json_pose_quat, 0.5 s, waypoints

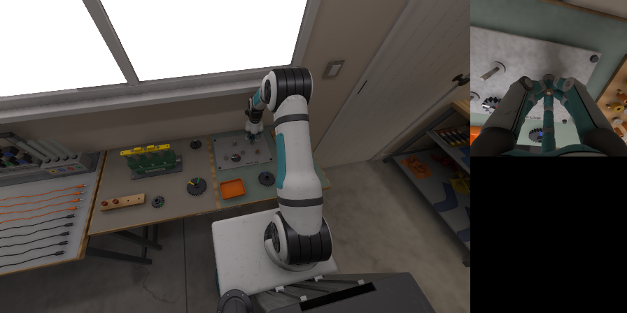R 650 -69 43, 0 0 -100, -69 -72 0, 11, tips 0 -12 146, 12 -4 146, 8 11 146, -8 11 146, -12 -4 146. Base. Head -12 56. Camera 13 172 854, 54 -12 -83, -21 -98 0
{"arm": {"position": [0.650, -0.069, 0.043], "rotation": [0.000, 0.927, -0.374, 0.001], "gripper": 0.011, "thumb": [0.000, -0.012, 0.146], "index": [0.012, -0.004, 0.146], "middle": [0.008, 0.011, 0.146], "ring": [-0.008, 0.011, 0.146], "little": [-0.012, -0.004, 0.146]}, "base": [0.000, 0.000, 0.000], "head": [-0.208, 0.978]}

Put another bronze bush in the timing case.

{"arm": {"position": [0.650, -0.069, 0.031], "gripper": 0.000, "thumb": [0.000, 0.000, 0.139], "index": [-0.006, 0.002, 0.134], "middle": [-0.003, -0.004, 0.135], "ring": [0.002, -0.003, 0.135], "little": [0.003, 0.001, 0.137]}, "head": [-0.210, 0.978]}
